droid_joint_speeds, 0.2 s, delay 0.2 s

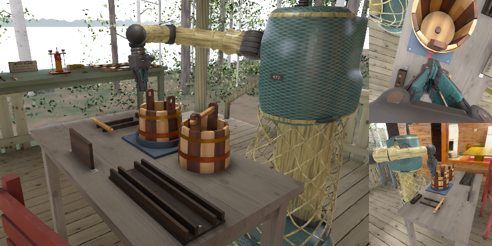R joints 109 78 75 117 -78 -86 -51, 608 -418 996, 1 15 -99, 100 -2 0, 0. Torso joints 624. Base. Camera 1326 687 1271, -63 -71 -32, -75 66 1

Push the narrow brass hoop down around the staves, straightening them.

[0.11, -0.19, 0.00, 0.17, 0.01, -0.11, 0.10, 1.00, 0.000, 0.000, 0.000, 0.00]
